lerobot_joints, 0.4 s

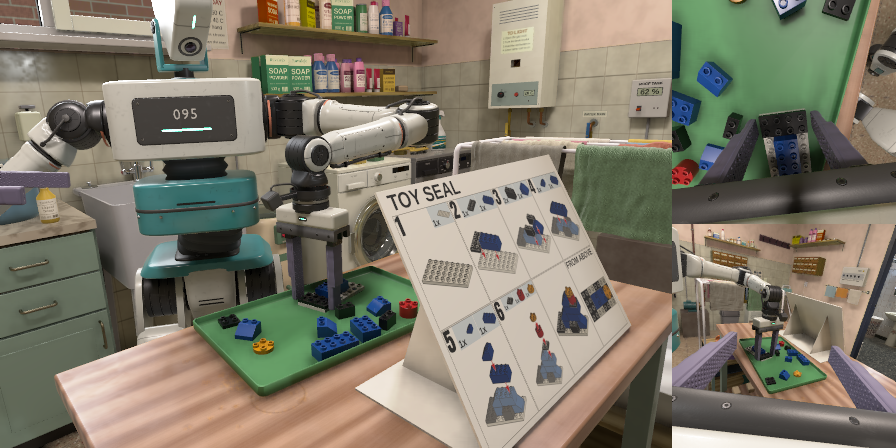R joints 17 48 4 103 -49 80 -60, 423 -192 257, 9 99 -7, 100 -9 0, 128. L joints 84 52 -94 114 -96 84 15, 407 214 22, -1 0 -100, -75 -66 0, 73. Torso joints 333. Base. Camera 1170 96 358, -95 20 -25, 22 98 -4
{"right_j1.pos": 17.3, "right_j2.pos": 47.6, "right_j3.pos": 3.6, "right_j4.pos": 102.9, "right_j5.pos": -48.8, "right_j6.pos": 80.3, "right_j7.pos": -60.3, "right_grip.pos": 100, "left_j1.pos": 84.2, "left_j2.pos": 51.5, "left_j3.pos": -93.7, "left_j4.pos": 114.3, "left_j5.pos": -96.4, "left_j6.pos": 84.3, "left_j7.pos": 14.7, "left_grip.pos": 57, "t1.pos": 332.5, "forward.pos": 0.0, "left.pos": 0.0, "turn_left.pos": 0.0}

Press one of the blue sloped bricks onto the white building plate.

{"right_j1.pos": 17.2, "right_j2.pos": 47.6, "right_j3.pos": 3.6, "right_j4.pos": 103.0, "right_j5.pos": -48.8, "right_j6.pos": 80.3, "right_j7.pos": -60.4, "right_grip.pos": 100, "left_j1.pos": 85.4, "left_j2.pos": 51.8, "left_j3.pos": -92.8, "left_j4.pos": 114.9, "left_j5.pos": -95.1, "left_j6.pos": 85.6, "left_j7.pos": 14.8, "left_grip.pos": 57, "t1.pos": 333.0, "forward.pos": -0.1, "left.pos": 0.0, "turn_left.pos": 0.0}
